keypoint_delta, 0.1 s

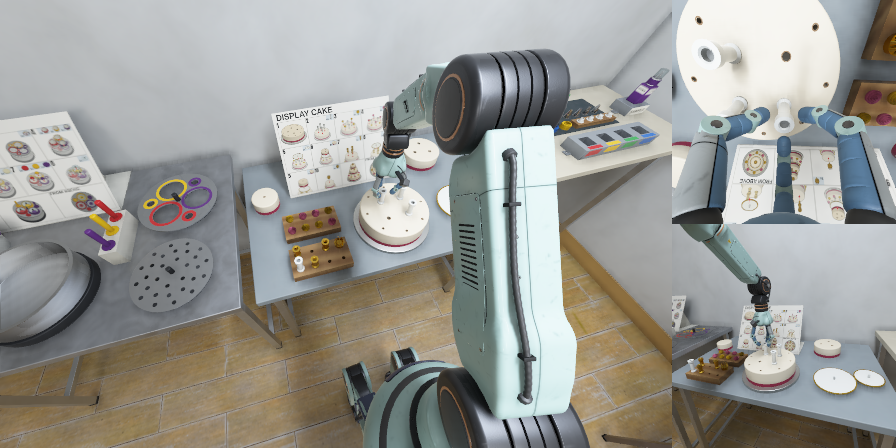R 154 604 554, 0 100 -1, -98 0 20, 38, tips 0 -27 147, 24 14 147, -23 13 147. Base. Camera 746, 0 82 57, 100 0 0

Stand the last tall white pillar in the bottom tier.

R489482491504500499496500501t500500500i500500500m500500500
